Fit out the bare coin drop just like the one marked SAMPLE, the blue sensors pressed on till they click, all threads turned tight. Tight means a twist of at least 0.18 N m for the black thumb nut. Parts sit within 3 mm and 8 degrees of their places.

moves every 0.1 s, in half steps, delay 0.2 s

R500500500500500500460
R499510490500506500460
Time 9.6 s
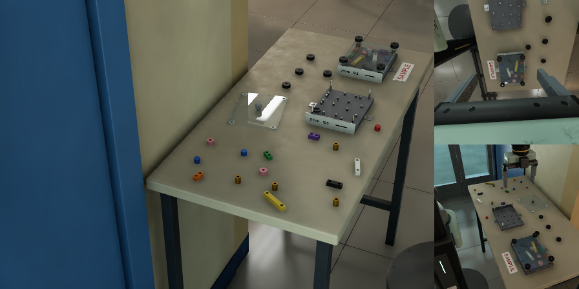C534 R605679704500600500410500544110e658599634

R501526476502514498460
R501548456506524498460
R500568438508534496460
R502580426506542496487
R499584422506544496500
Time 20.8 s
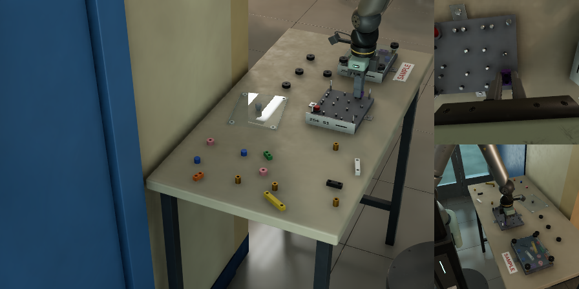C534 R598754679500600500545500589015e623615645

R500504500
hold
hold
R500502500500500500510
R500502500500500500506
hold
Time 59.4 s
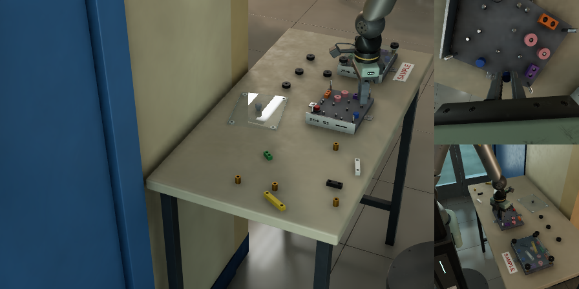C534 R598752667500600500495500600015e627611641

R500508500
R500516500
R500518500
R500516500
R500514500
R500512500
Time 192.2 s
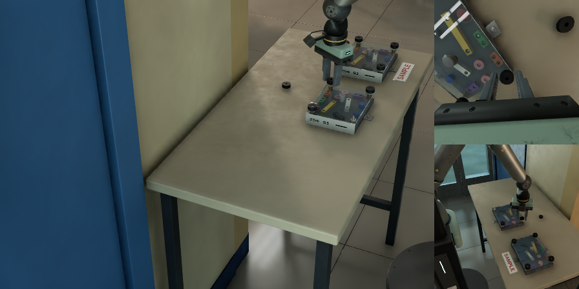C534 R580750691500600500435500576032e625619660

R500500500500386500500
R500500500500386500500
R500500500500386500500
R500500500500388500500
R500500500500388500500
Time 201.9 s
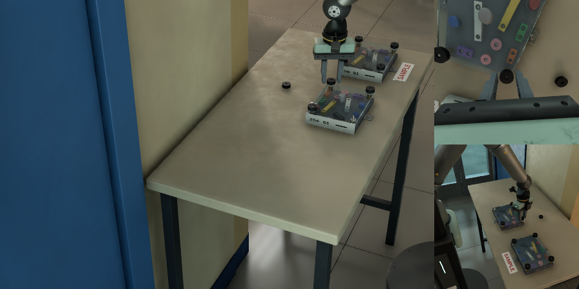C534 R580750691500600500400500503032e632620669

hold
R500502500
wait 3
R500500500500500500468
hold
hold
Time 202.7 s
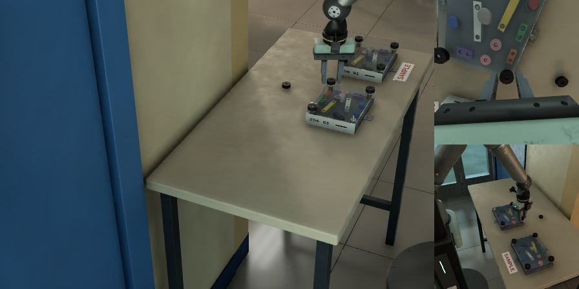C534 R580750691500600500400500503032e632620669

hold
R500500500500524500500
R500500500500570500500
R500500500500602500500
R500500500500610500500
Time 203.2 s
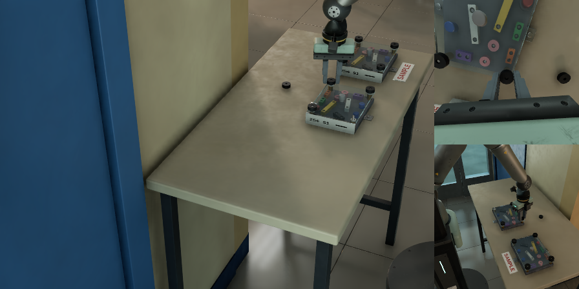C534 R580750691500600500402500519024e631620668

R500500500500608500500
R500500500500608500500
R500500500500610500500
R500500500500610500500
R500500500500610500500
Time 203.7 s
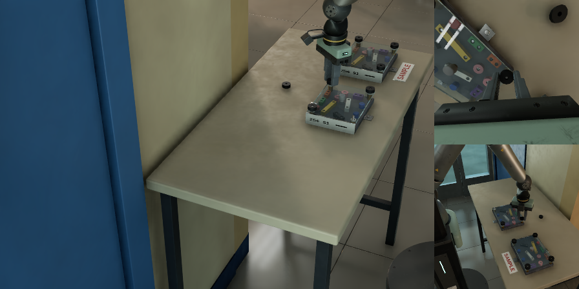C534 R580750691500600500468500595024e625619659

R500500500500610500500
R500500500500610500500
R500500500500608500500
R502500500500608500500
R502500500500610500500e480508473
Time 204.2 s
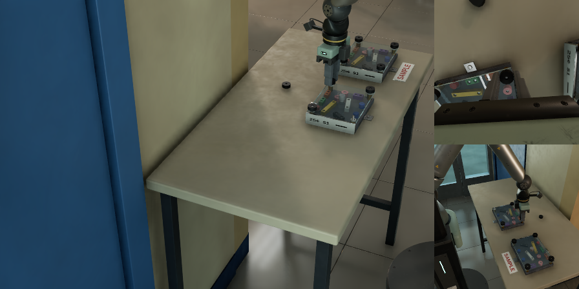C534 R580750691500600500560500580024e618620650

R502500500500610500500
R502500500500610500500
R502500500500610500500
R502500500500610500500
R502500500500610500500
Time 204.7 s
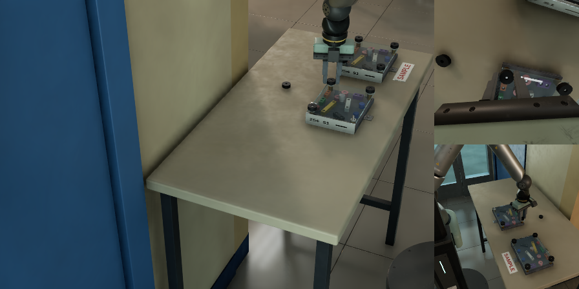C534 R580750691500600500597500475024e612623641

R502500500500610500500
R502500500500608500500
R502500500500610498500
R502500500500610498500
R502500500500610500500
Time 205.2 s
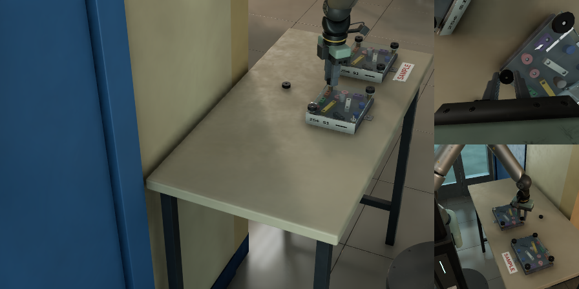C534 R580750691499600500525500403024e605628632

R502500500500596500500
R502500500500574498500
R502500500500552498500
R500500500500534500500
R500500500500518500500
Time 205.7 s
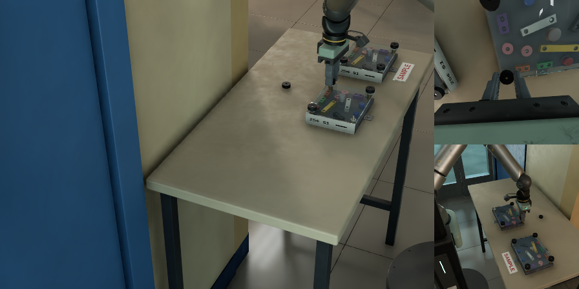C534 R580750691500600500447500416025e599635623

R500500500500508500500
hold
hold
R500500500500516500500
R500500500500530500500
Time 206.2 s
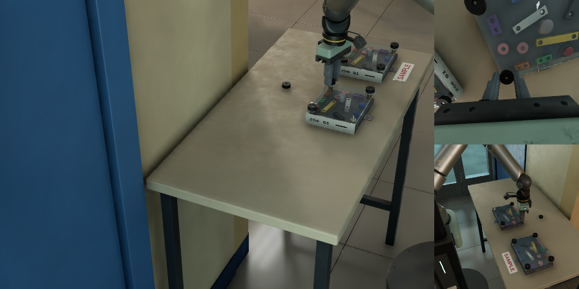C534 R580750691500600500433500426025e598636622

R500500500500528500500
R500500500500518500500
hold
hold
R500500500500516500500
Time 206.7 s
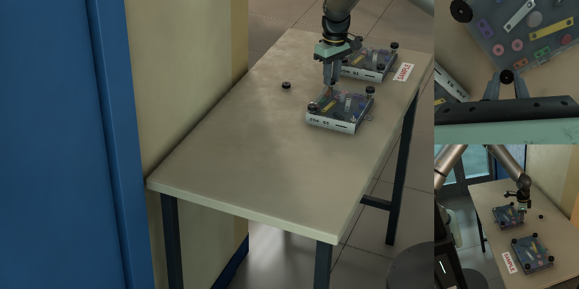C534 R580750691500600500420500440023e597637620

R500500500500530500500
R500500500500526500500
R500500500500518500500
hold
R500500500500506500500
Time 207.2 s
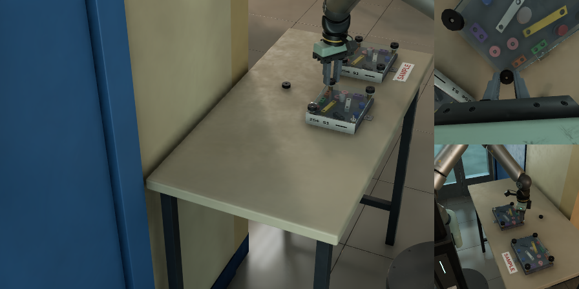C534 R580750691500600500412500453023e596639619

hold
hold
R500500500500502500510
R500500500500502500508
hold
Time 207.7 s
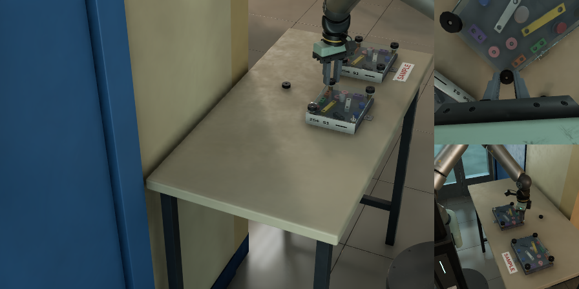C534 R580750691500600500411500455023e596639619

hold
R500490502500498500500
R498472502500490500500
R488468503500464500506
R476482507500426500500
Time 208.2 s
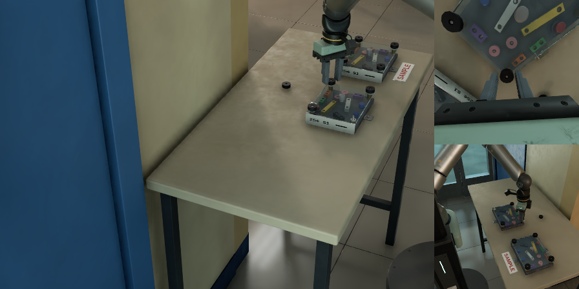C534 R580748691500600500411500454031e596638619

R473496512500402500500
R471500514500396500500
R469500512500396500500
R469500512500394500500
R471500512500394500500
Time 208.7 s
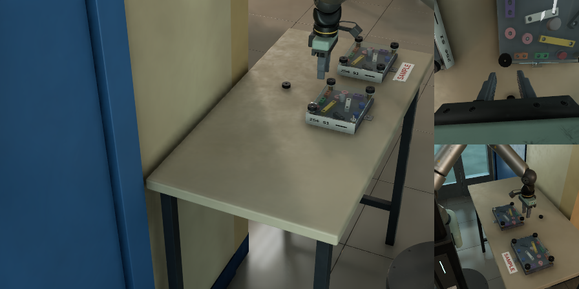C534 R573745694500600500471500404037e599634625

R469498512500394502500
R469498512500394502500
R469500512500396500500
R469500512500396500500
R469500512500394500500
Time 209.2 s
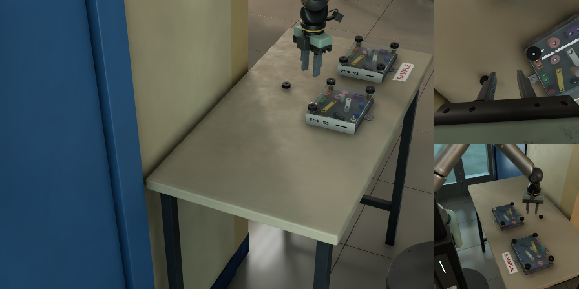C534 R564745697500600500567500426037e602631635

R471500512500394500500
R469500512500394500500
R469500512500396500500
R471500512500396500500
R473510510500400500500
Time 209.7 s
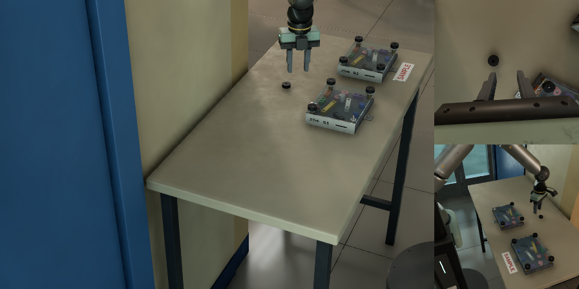C534 R555745701500600500598500519037e604632645

R473526510500408500500
R478536507500432500500
R490538505500466500500
R498530500500488502500
R500514500
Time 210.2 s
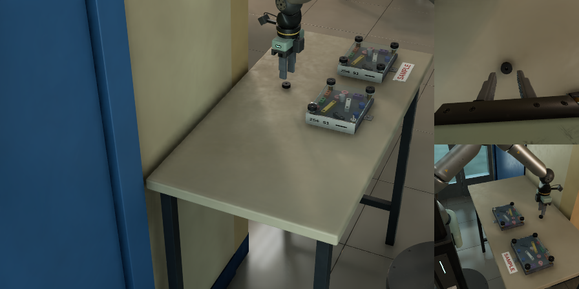C534 R549751703500600500554500584037e603637655

hold
hold
hold
R500512500
R500524502
R498528502
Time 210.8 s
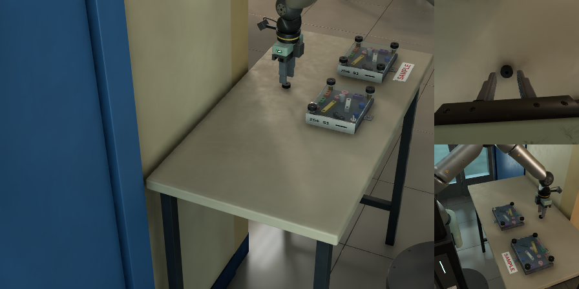C534 R549753703500600500552500585037e602639656

R500522500
R500512498
R500504500
hold
R500500500500500500463
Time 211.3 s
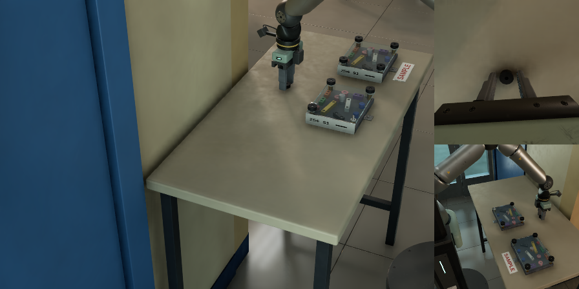C534 R549759703500600500552500585037e601642657

hold
hold
hold
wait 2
R500474500
R500446498500496500500
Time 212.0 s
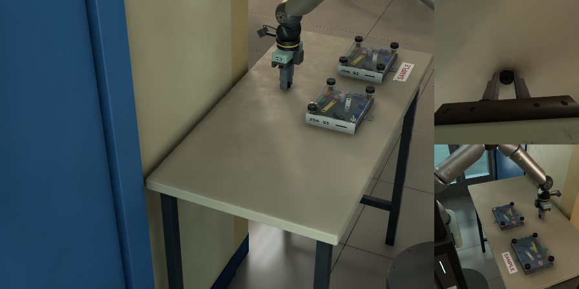C534 R549759703500600500552500585024e600642657

R506416492500484500500
R513402483500468498500
R526422464500438498500
R533458450500412498500
R537484446500400498500
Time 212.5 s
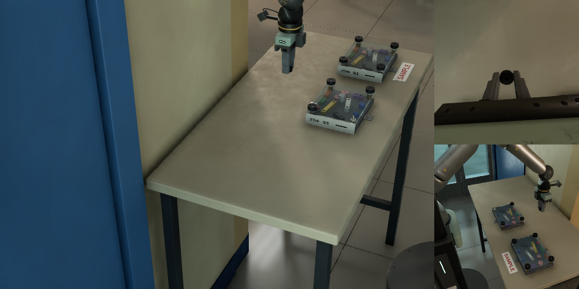C534 R549745702499600501544500590024e607632654

R537496444498396500500e546464505
R537500444498396500500e545468507
R537500444500398500500e540470502
R537500442500398500500e538474500
R539500444500396498500e538476500
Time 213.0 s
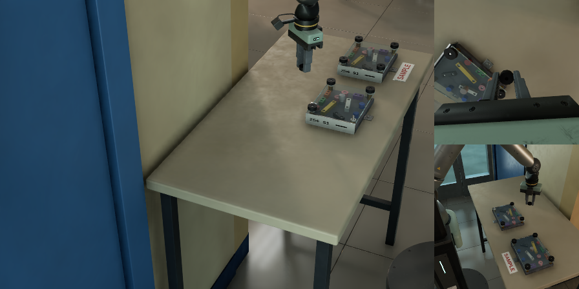C534 R560737686500600500449500586024e620619653

R539500444500396498500
R537500442500398500500
R537500444500398500500
R537500444500396500500
R537500444500396500500
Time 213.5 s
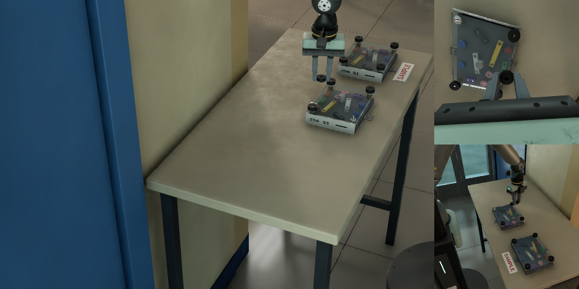C534 R569737672500600500401500513024e631613652

R537500444500398500500
R539500444498398498500
R537500444498398498500
R535502448500406500500e522494507
R529506454500418500500e520500525
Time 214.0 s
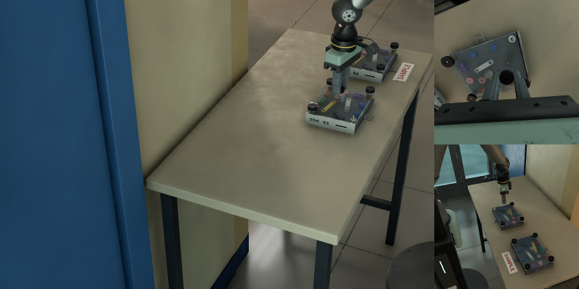C534 R580737656499600501436500423024e639608650

R520512469498442500500e508508534
R511516481498466500500e498512530
R506512492500484500500e495510518
R502504498
hold
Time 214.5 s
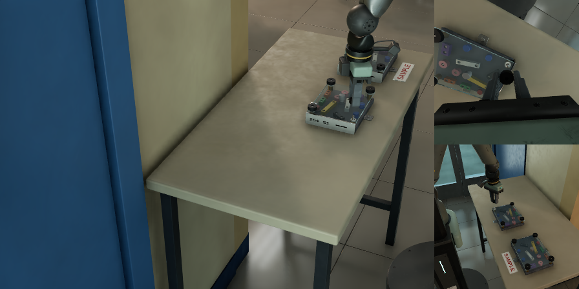C534 R588739644500600500508500400024e642609656

hold
R500518500e487512515
R500534500e476522527
R500534500
R500528500
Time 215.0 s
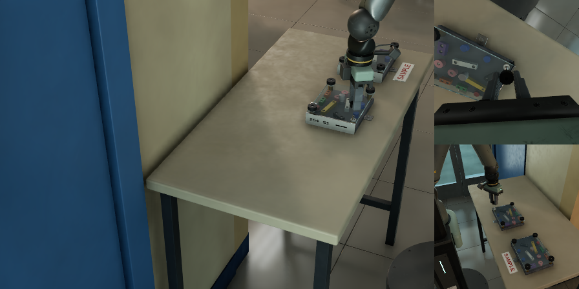C534 R588742643500600500510500400024e641610658

R500522500
R500516500
R500514500
R500512500500508500500
R500508500500548500500
